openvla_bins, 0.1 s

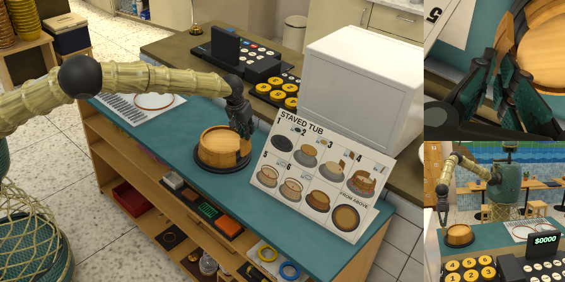R 129 -33 1475, 29 62 73, -79 -27 55, 10. Camera 1052, 0 -78 -62

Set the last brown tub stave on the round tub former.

125 133 136 128 127 127 0
